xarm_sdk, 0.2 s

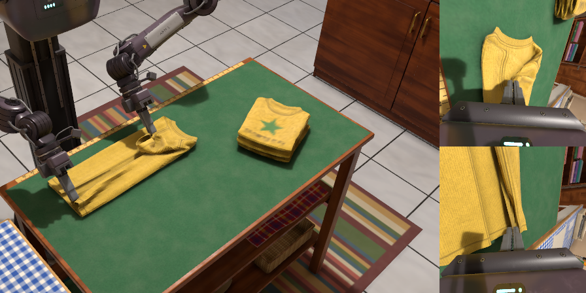R 441 -221 35, 66 0 -75, 75 0 66, 2. L 373 99 41, 67 0 -75, 75 0 67, 2. Base. Camera 1338 -623 1121, -49 53 -69, 69 72 6
right.set_servo_cartesian([441.3, -221.1, 35.5, 138.4, 0.0, 90.3])
right.set_gripper_position(17)
left.set_servo_cartesian([373.0, 98.8, 41.0, 138.3, 0.0, 90.1])
left.set_gripper_position(12)
base.move(0.0, 0.0, 0.0)

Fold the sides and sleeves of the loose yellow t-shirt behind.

right.set_servo_cartesian([440.9, -220.8, 35.7, 138.3, 0.0, 90.4])
right.set_gripper_position(202)
left.set_servo_cartesian([373.0, 99.2, 40.2, 138.2, -0.1, 90.1])
left.set_gripper_position(198)
